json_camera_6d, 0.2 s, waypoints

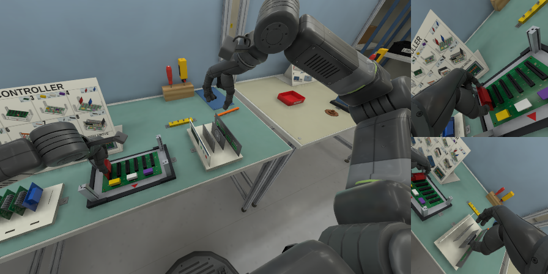R 37 -107 441, -2 71 70, -68 -53 51, 46, tips 15 16 124, 24 77 125, 6 78 125, -10 40 66, -21 40 60. L -340 85 501, -12 73 67, 40 66 -64, 33, tips 15 -13 124, 15 -78 125, 6 -44 74, -10 -40 64, -22 -39 58. Base. Camera 504, 2 -71 -70
{"right": {"position": [0.037, -0.107, 0.441], "rotation": [-0.737, 0.463, -0.493, -0.676, -0.530, 0.512], "gripper": 0.046, "thumb": [0.015, 0.016, 0.124], "index": [0.024, 0.077, 0.125], "middle": [0.006, 0.078, 0.125], "ring": [-0.010, 0.040, 0.066], "little": [-0.021, 0.040, 0.060]}, "left": {"position": [-0.340, 0.085, 0.501], "rotation": [0.911, -0.192, 0.365, 0.396, 0.656, -0.643], "gripper": 0.033, "thumb": [0.015, -0.013, 0.124], "index": [0.015, -0.078, 0.125], "middle": [0.006, -0.044, 0.074], "ring": [-0.010, -0.040, 0.064], "little": [-0.022, -0.039, 0.058]}, "base": [0.000, 0.000, 0.000]}

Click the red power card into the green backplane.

{"right": {"position": [0.037, -0.107, 0.441], "rotation": [-0.737, 0.463, -0.492, -0.675, -0.532, 0.511], "gripper": 0.046, "thumb": [0.015, 0.017, 0.124], "index": [0.024, 0.077, 0.125], "middle": [0.006, 0.078, 0.125], "ring": [-0.010, 0.040, 0.066], "little": [-0.021, 0.040, 0.060]}, "left": {"position": [-0.349, 0.064, 0.475], "rotation": [0.911, -0.191, 0.366, 0.396, 0.656, -0.643], "gripper": 0.024, "thumb": [0.015, -0.020, 0.124], "index": [0.015, -0.073, 0.125], "middle": [0.006, -0.044, 0.073], "ring": [-0.010, -0.040, 0.065], "little": [-0.021, -0.039, 0.059]}, "base": [0.000, 0.000, 0.000]}
